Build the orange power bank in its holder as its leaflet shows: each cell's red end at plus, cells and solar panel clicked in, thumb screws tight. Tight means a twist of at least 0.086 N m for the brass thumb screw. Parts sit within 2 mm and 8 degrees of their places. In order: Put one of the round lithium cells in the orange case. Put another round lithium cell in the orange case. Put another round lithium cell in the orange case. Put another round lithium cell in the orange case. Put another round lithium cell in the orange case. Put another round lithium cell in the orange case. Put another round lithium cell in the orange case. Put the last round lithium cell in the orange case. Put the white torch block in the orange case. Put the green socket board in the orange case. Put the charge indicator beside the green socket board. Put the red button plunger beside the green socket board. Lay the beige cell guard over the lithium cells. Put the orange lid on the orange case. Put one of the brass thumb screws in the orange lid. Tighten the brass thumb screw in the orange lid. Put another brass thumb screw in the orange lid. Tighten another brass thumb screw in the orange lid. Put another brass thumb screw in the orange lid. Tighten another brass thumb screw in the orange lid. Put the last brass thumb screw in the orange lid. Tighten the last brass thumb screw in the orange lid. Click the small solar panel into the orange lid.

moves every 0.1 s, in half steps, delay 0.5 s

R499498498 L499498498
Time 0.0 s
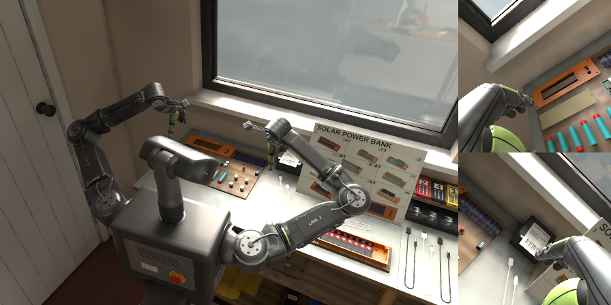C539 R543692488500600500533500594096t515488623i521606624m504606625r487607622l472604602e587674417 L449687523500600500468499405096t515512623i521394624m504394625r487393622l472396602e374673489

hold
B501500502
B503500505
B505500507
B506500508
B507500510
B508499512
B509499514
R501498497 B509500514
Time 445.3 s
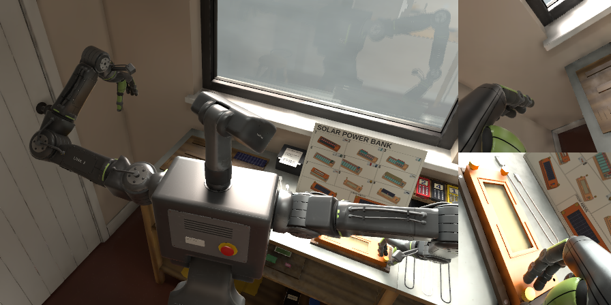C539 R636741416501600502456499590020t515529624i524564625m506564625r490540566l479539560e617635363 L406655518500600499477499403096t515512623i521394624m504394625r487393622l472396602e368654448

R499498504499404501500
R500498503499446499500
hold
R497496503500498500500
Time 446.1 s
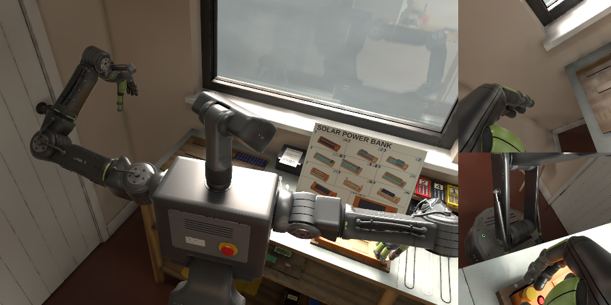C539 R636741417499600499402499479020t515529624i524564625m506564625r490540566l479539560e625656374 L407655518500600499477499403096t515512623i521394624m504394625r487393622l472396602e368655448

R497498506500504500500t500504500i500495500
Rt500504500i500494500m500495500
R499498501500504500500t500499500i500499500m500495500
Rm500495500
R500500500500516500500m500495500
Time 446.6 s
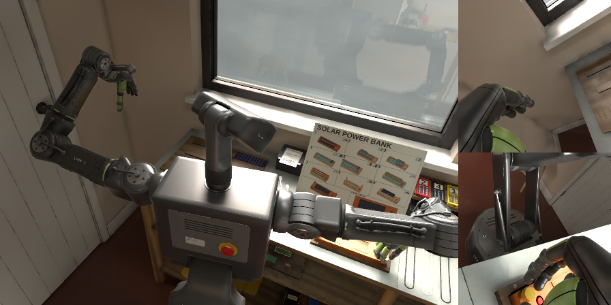C539 R636741417499600499402498479016t515531624i524562626m506562625r490540566l479539560e625657375 L407655518500600499477499403096t515512623i521394624m504394625r487393622l472396602e368655448

R500500497500550500500m500495500
R500498497500578500500t500508498i499495498m500498498r500500499l500500499
R500496497501590499500t501516495i498491497m499496496r500500497l500500497
R501498496501592499500t502523492i498488496m499492495l501500497e481444473
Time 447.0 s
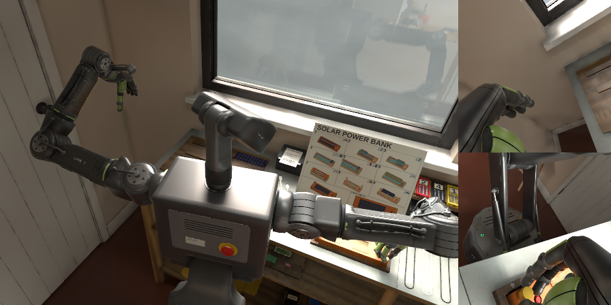C539 R635741418498600499402498482010t515532625i525559626m506556625r490540566l479539560e625657375 L407655518500600499477499403096t515512623i521394624m504394625r487393622l472396602e368655448

R500496497500590500500t504521493m499494497r500500497
R499496499500590500500r500500497l501501498
R496496499501592499500t506519493i496487495m500498499l501500498
R494496500501592499500i496486495m500498500r500500497l500500498
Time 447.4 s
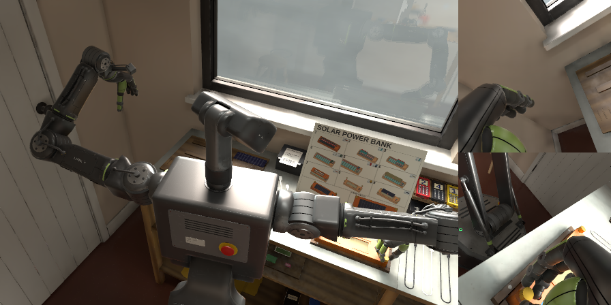C539 R636741418498600500403499523008t514533624i524558625m507553625r490540566l479539559e623647371 L407655518500600499477499403096t515512623i521394624m504394625r487393622l472396602e368655448

R494496500501592501500t507519493r500500497l500500498
R493496501501592501500
R493496501501590499500m500499500r500501497l500501498
R492498500500590500500
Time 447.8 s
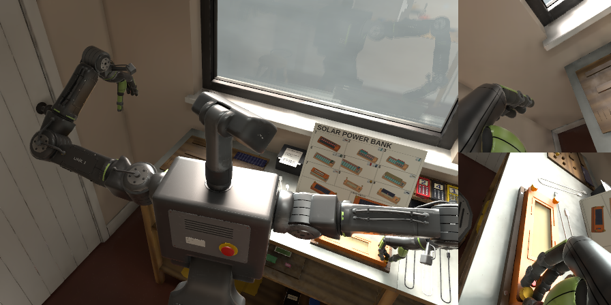C539 R636741416500600501439499579002t512536623i525558625m505548622r490540562l479540556e618637365 L407655518500600499477499403096t515512623i521394624m504394625r487393622l472396602e368655448

R490498502500590500500e461554414
R489498503500590500500t508520492r499501499l500501499e467574425
R490498507501590501500
R490498507501590501500i496485494r499501499l500501499
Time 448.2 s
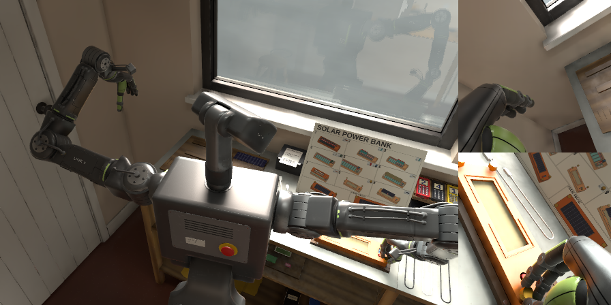C539 R636741416502600502504498600002t512536624i524557626m506548623r491540559l479540553e612633354 L407655518500600499477499403096t515512623i521394624m504394625r487393622l472396602e368655448

R490498510500590500500
R492498509500576500500
R493498510500542500500t509519493m500499499r500501499
hold
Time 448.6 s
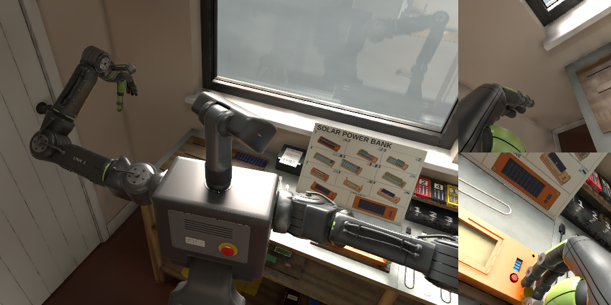C539 R636741415503600501566497575002t512537623i524558626m506548623r490541557l478541552e605646339 L407655518500600499477499403096t515512623i521394624m504394625r487393622l472396602e368655448

hold
R496496504500516500500
R497496503500530500500m500499500
R499496504500522500500
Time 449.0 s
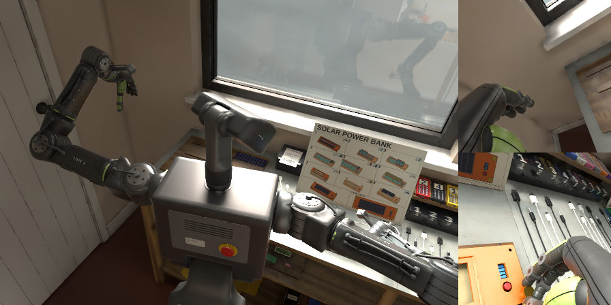C539 R635741415504600500597496525002t512537623i523559626m506549623r490542556l478542551e610656343 L407655518500600499477499403096t515512623i521394624m504394625r487393622l472396602e368655448

R499496504500508500500
hold
Rt510518493i497483493
R497496503500504500500
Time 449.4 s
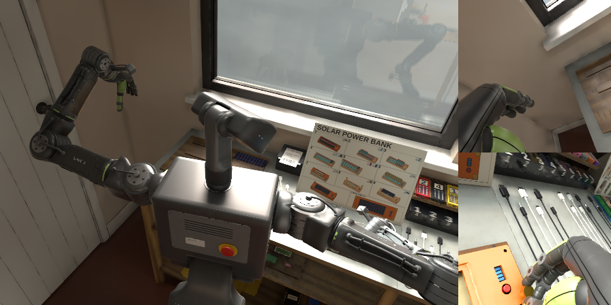C539 R635741415504600500599496515002t513537623i524559626m506549623r490543556l478542551e612657345 L406655518500600499477499403096t515512623i521394624m504394625r487393622l472396602e368655448

R497496503500518500500m500500501
R497498503500530500500
R499498504499524501500
hold
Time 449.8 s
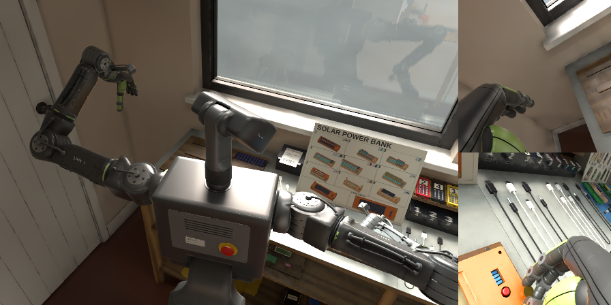C539 R635741415504600500600496509002t512537623i524559626m506549623r490543556l478542551e612658346 L406655518500600499477499403096t515512623i521394624m504394625r487393622l472396602e368655448

R499496501
Rt511519493i497483493
R499496501500502500500
R499496504500518500500i496482492
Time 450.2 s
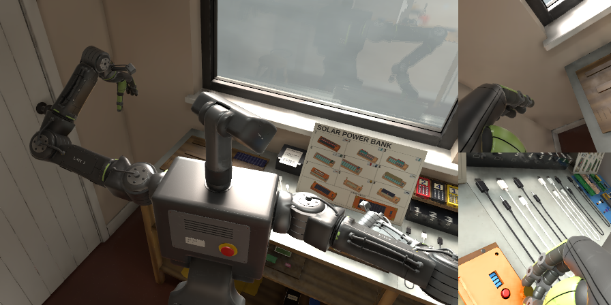C539 R634741415504600499600496495002t513537623i524559626m505549624r490543556l478542551e615659350 L407655518500600499477499403096t515512623i521394624m504394625r487393622l472396602e368655448

R499496504500530500500i495480491
R500498503500524500500i495481492
R500498503
Rt512518492i493481492m500499499
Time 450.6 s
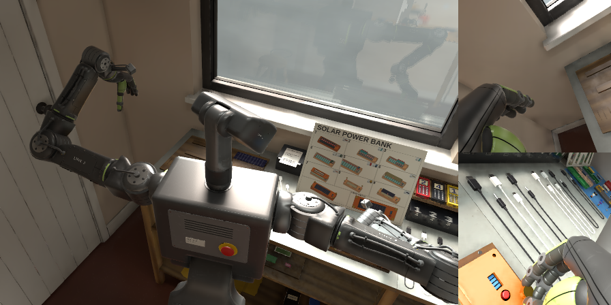C539 R634741415504600499600496493002t513537623i525559626m505549624r490543556l478542551e615659350 L407655518500600499477499403096t515512623i521394624m504394625r487393622l472396602e368655448

R500496503
R500496503500502500500i494482492
R500496503500518500500
R500496503500532500500
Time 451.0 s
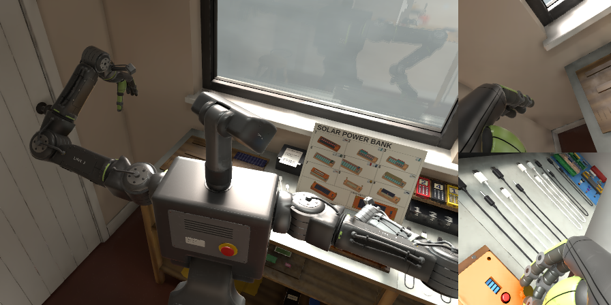C539 R634741415504600498597496477001t513538624i527558626m505550625r490543556l478542551e618661354 L407655518500600499477499403096t515512623i521394624m504394625r487393622l472396602e368655448

R500498503500524500500
Rt510518493i496482493m501499500
hold
hold
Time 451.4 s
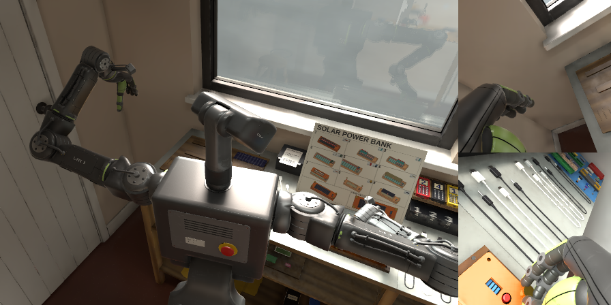C539 R634741415504600498596496472003t515537623i524559626m505551625r490543556l478542551e618661356 L406655518500600499477499403096t515512623i521394624m504394625r487393622l472396602e368655448

R500498503500518500500
R500498503500532500500t508518493i497479491
R501498504500524500500
hold
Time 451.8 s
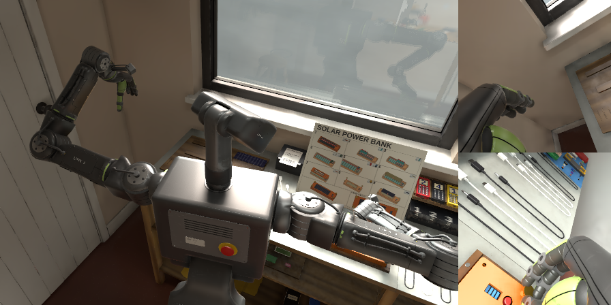C539 R634741415504600498593496462003t516537623i523560626m506550625r490543556l478542551e620662358 L406655518500600499477499403096t515512623i521394624m504394625r487393622l472396602e368655448

Ri498482493
hold
R500498503500504500500
R501498504500518500500i498480492
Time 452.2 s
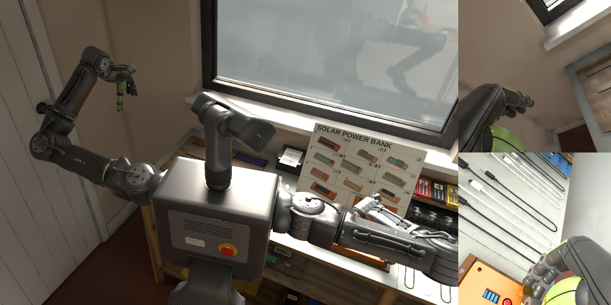C539 R634741415504600497586496449004t515536624i522560626m506551625r490543556l478542551e621662362 L406655518500600499477499403096t515512623i521394624m504394625r487393622l472396602e368655448

R501498504500530500500
R501496504500524500500
hold
hold
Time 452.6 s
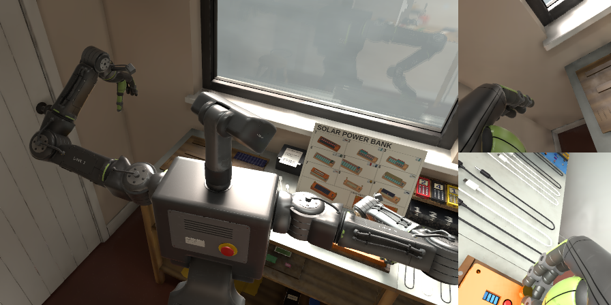C539 R634741415504600497585496448004t515537624i523560626m506551625r490543556l478542551e621662363 L406655518500600499477499403096t515512623i521394624m504394625r487393622l472396602e368655448

hold
R503498506501516499500
R503498506501532499500
R503498506500524500500
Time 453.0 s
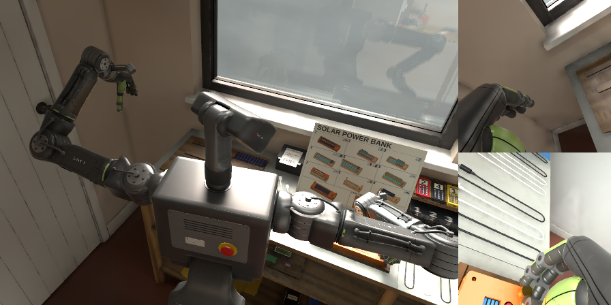C539 R634741415503600496576495435002t515537623i527558626m506550625r490543556l478542551e623663366 L406655518500600499477499403096t515512623i521394624m504394625r487393622l472396602e368655448

hold
hold
Rt513518493i493481491
Rt510513495i495486494
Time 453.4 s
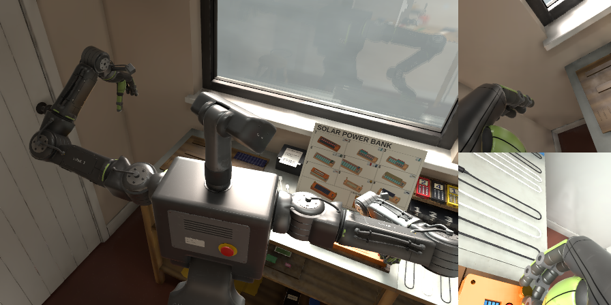C539 R634741415503600496568495427002t514537623i527558626m506550625r490543556l478542551e623663369 L406655518500600499477499403096t515512623i521394624m504394625r487393622l472396602e368655448

Rt503505499i498495499m500500499
R503496503501498499500t500499500i501500500m500501500
R503496503501496499500t500497500i501503500m500503500
R503496503500488500500t501495500i501505499m500505500
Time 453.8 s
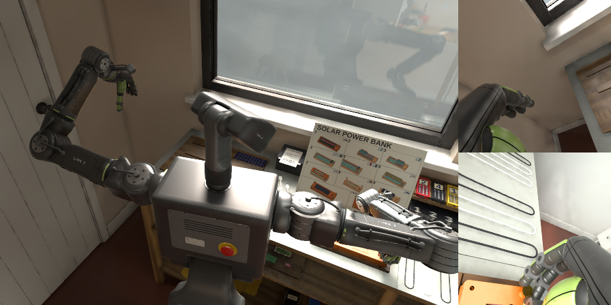C539 R634741415503600496566495425002t513537623i526558626m506551625r490543556l478542551e624663370 L406655518500600499477499403096t515512623i521394624m504394625r487393622l472396602e368655448

R504498501500452500500t502491500i499507499m500515500r500499504l501498502e484500462
R504500499501410501500t502494501i497505499m500516500r500499503l500499503
R504498499501390501500t502497501i497501500m500516501r500498507l501498506e455486400
R499498496500386500500m500505500r500499504l500499505
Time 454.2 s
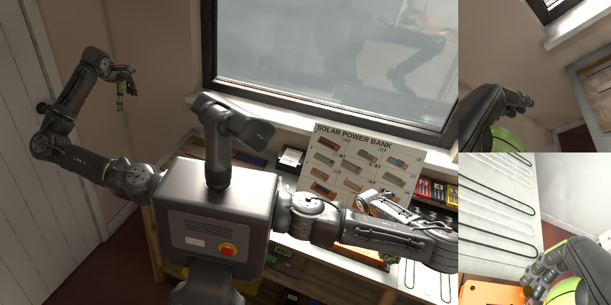C539 R634741416503600496567495426005t512536623i527560626m506552625r490543556l478542551e624663369 L406655518500600499477499403096t515512623i521394624m504394625r487393622l472396602e368655448

R499498496501386499500m500498500l500499502
R500498497501388499500m500495500r500500502l500500502e433456417
R500498497501392499500r500500502
R503498497501396499500r500500502
